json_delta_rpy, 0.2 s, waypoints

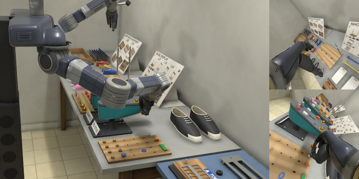R 498 -146 132, 1 6 -100, -1 100 6, 0, tips 18 35 106, 19 56 108, 6 43 68, -10 42 60, -22 40 54. L 539 559 429, -1 0 -100, -34 -94 0, 96, tips 15 12 123, 21 -106 124, 4 -106 125, -13 -107 122, -28 -104 102. Base. Camera -42 -1451 753, 33 88 -33, 94 -33 6

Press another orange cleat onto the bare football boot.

{"right": {"position": {"x": -8.5, "y": 11.6, "z": 46.2}, "rotation": {"roll": 0.1, "pitch": 0.3, "yaw": 0.1}, "thumb": {"thumb_x": 0.1, "thumb_y": 3.8, "thumb_z": -1.9}, "index": {"index_x": 1.0, "index_y": -3.0, "index_z": -2.0}, "middle": {"middle_x": 0.0, "middle_y": 1.0, "middle_z": -1.6}, "ring": {"ring_x": 0.0, "ring_y": 0.0, "ring_z": -1.5}, "little": {"little_x": 0.3, "little_y": 0.3, "little_z": -0.5}}, "left": {"position": {"x": 0.5, "y": 0.1, "z": -0.2}, "rotation": {"roll": -0.1, "pitch": 0.0, "yaw": -0.1}}}
